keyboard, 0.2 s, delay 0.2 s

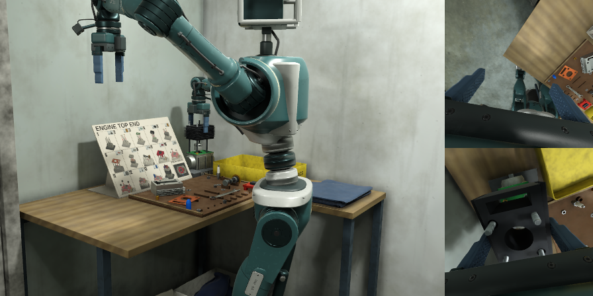R -106 302 2163, -1 100 -1, 69 0 -73, 92. L -312 47 1326, 0 100 0, 24 0 97, 110. Base. Camera 1330, 0 18 98, 100 -2 0

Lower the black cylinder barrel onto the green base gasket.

R> f19 x10
